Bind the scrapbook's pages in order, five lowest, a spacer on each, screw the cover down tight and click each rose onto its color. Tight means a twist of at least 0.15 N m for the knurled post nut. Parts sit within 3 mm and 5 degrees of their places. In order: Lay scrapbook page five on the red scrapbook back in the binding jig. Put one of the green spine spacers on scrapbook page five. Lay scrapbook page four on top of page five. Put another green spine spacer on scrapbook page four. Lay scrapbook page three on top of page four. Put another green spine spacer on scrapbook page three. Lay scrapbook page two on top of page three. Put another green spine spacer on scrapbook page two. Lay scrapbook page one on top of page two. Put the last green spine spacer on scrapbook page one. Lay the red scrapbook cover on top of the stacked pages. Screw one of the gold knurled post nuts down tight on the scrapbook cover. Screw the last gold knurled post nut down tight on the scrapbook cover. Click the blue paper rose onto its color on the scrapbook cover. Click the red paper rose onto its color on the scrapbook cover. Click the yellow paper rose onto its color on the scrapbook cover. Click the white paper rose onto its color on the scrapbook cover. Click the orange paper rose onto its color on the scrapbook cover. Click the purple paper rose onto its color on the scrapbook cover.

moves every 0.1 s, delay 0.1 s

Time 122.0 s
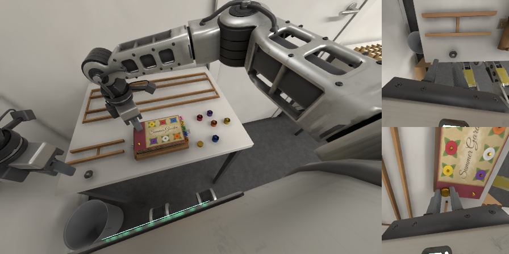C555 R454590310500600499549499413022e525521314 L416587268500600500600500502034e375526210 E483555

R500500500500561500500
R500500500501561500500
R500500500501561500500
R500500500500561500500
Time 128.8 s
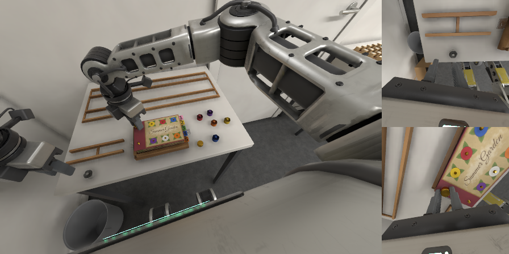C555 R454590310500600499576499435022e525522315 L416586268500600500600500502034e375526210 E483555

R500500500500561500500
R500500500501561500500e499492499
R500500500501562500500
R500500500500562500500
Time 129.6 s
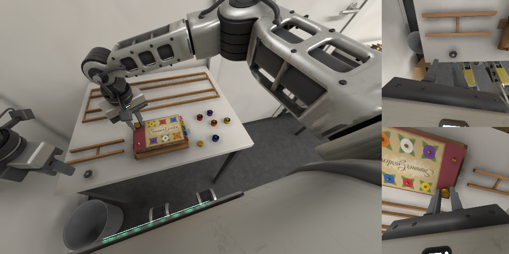C555 R454590310500600500419500441022e525519314 L416586268500600500600500502034e375526210 E483555

R500500500500561500500
R500500500500561500500
R500500500500561500500
R500500500500561500500
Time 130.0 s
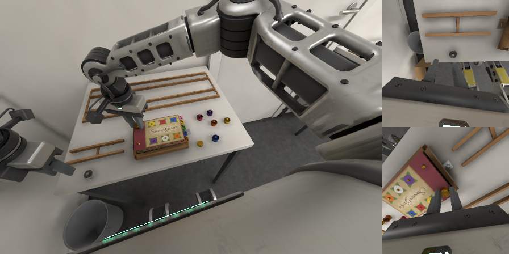C555 R454590310500600500404500527022e524517314 L416586268500600500600500502034e375526210 E483555

R500500500500561500500e496490497
R500500500500560500500
R500500500501541500500
R500500500500517500500
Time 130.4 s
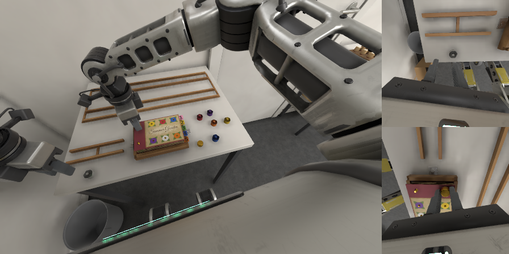C555 R454590310500600500457500591022e523514313 L416586268500600500600500502034e375526210 E483555

hold
hold
R500500500500500500510
R500500500500500500508
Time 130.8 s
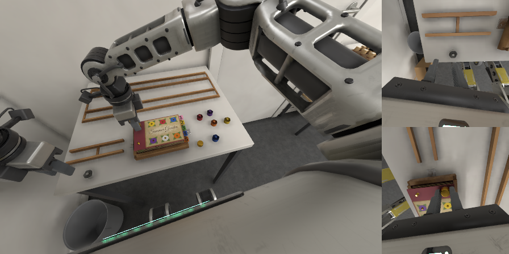C555 R454590310500600500464500593021e523513313 L416586268500600500600500502034e375526210 E483555

hold
hold
R500500500500491500500
R500500500500468500500
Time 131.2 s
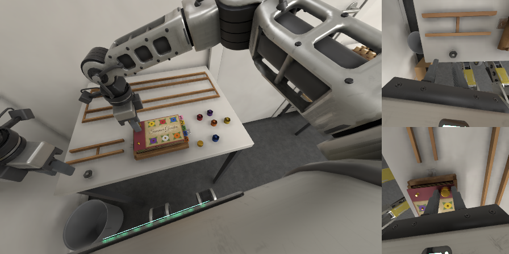C555 R454590310500600500463500593029e523513313 L416586268500600500600500502034e375526209 E483555

R500500500500448500500
R500500500500440500500
R500500500500439500500
R500500500500439500500
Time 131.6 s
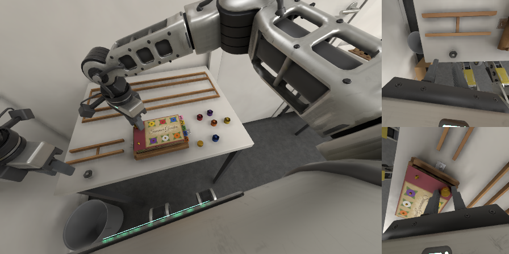C555 R454590310500600500410500543030e524515313 L416586268500600500600500502034e375526209 E483555

R500500501501439500500
R499500500500439500500
R500500500500439500500
R500500500500439500500
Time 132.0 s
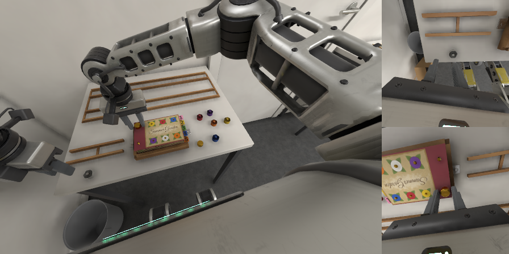C555 R454590310500600500410500456030e524518314 L416586268500600500600500502034e375526210 E483555

R500500500500439500500
R500500500500439500500
R500500500500439500500
R500500500500439500500
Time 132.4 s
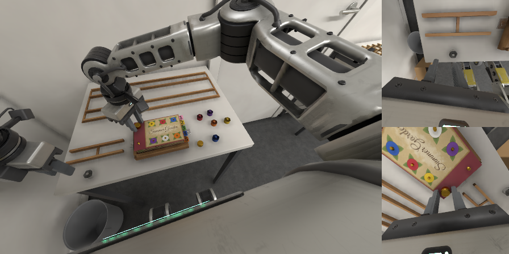C555 R454590310500600500478500402030e525520314 L416586268500600500600500502034e375526209 E483555

R500500500500439500500
R500500500500439500500
R500500500500439500500
R500500500500439500500
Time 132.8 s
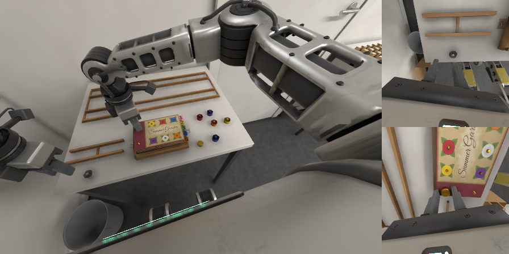C555 R454590310500600500563500422030e525522315 L416586268500600500600500502034e375526209 E483555

R500500500500439500500
R500500500500439500500
R500500500500439500500
R500500500500439500500
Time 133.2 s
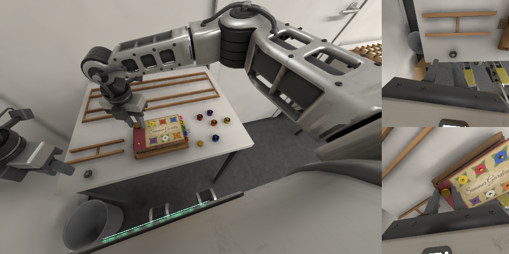C555 R454590310500600500600500500030e525523315 L416586268500600500600500502034e375526209 E483555

R500501500500439500500
R500500500500439500500
R500500500500439499500
R500500500500439499500
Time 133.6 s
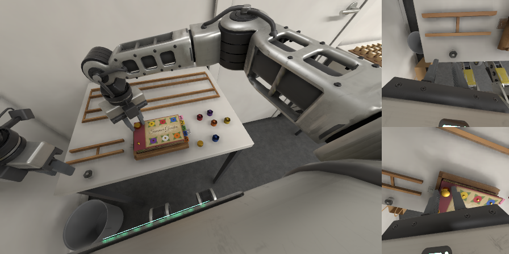C555 R454590310500600500562500578030e525524315 L416586268500600500600500502034e375526209 E483555

R500500500500448500500
R500500500500471500500
R500500500500491500500
hold
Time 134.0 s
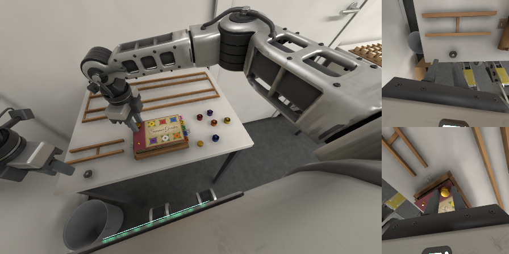C555 R454590310501600500507500600029e525525315 L416586268500600500600500502034e375526209 E483555

hold
R500500500500500500470
hold
hold
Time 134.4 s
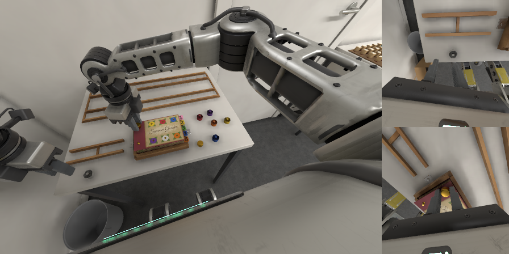C555 R454590310501600500507500600022e525525315 L416586268500600500600500502034e375526210 E483555

hold
R500500500500510500500
R500500500500533500500e501496500
R500500500501552500500
R500500500501559500500
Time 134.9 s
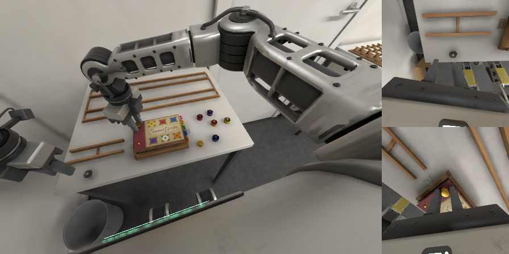C555 R454591310500600500528500596022e525525315 L416586268500600500600500502034e375526209 E483555

R500500500500561500500
R500500500500561500500
R500500500500561500500
R500500500500561500500
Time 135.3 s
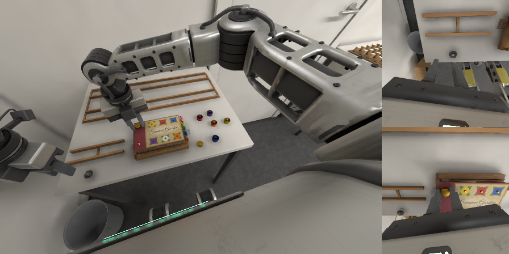C555 R454591310501600500592500539022e525524315 L416587268500600500600500502034e375526210 E483555

R500500500500561500500e501496500
R500500500500561500500
R500500500501561500500
R500500500501561500500
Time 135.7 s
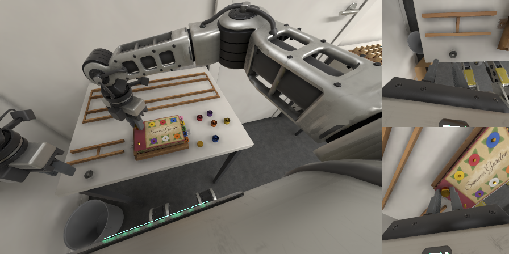C555 R454591310500600499588499453022e525523315 L416587268500600500600500502034e375526210 E483555

R500500500500561500500
R499500500500561501500e501495500
R499500500500561501500
R499500500500561500500
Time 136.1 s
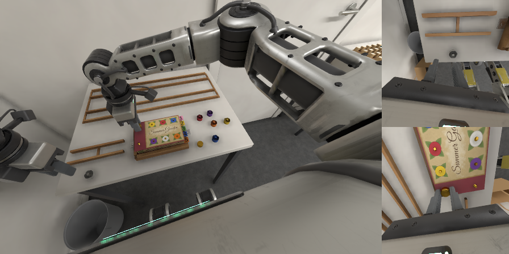C555 R454591310500600499518500402022e525522315 L416587268500600500600500502034e375526210 E483555

R500500500500561500500
R500500500500561500500
R500500501500561500500
R500500501500562500500e497492498
